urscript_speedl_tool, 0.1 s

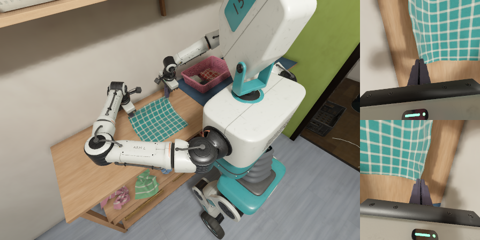R -144 659 797, -22 95 23, -57 -32 76, 2. L -346 659 644, -14 94 29, 59 32 -74, 2. Base. Camera 773, -7 75 66, 100 9 0

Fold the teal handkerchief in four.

speedl(in_tool([0.002, -0.100, -0.030, -0.11, 0.00, -0.01]), a=5) # right
rq_move(255) # right
speedl(in_tool([-0.005, 0.092, -0.026, 0.10, -0.04, -0.03]), a=5) # left
rq_move(255) # left
set_base([0.000, 0.000, 0.00])
